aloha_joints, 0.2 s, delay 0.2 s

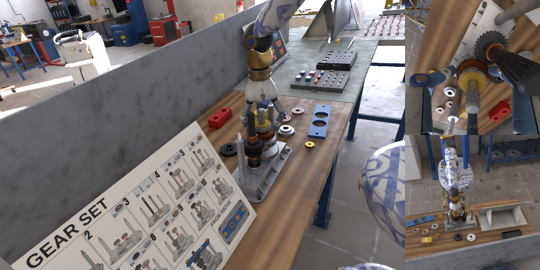R joints 6 30 0 108 -1 42 -6, 502 -49 153, 0 -1 -100, 100 2 0, 68, tips 0 -42 146, 36 21 147, -36 21 147. Torso joints 584. Base. Camera 231 540 555, 55 -63 -54, -81 -56 -17
[0.108, 0.519, 0.002, 1.880, -0.011, 0.740, -0.113, 0.48, 0.000, -0.042, 0.146, 0.036, 0.021, 0.147, -0.036, 0.021, 0.147, 0.584, 0.000, 0.000, 0.000]

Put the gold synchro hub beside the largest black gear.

[0.108, 0.518, 0.002, 1.880, -0.011, 0.740, -0.114, 0.40, 0.000, -0.036, 0.147, 0.032, 0.018, 0.147, -0.032, 0.018, 0.147, 0.584, 0.000, 0.000, 0.000]
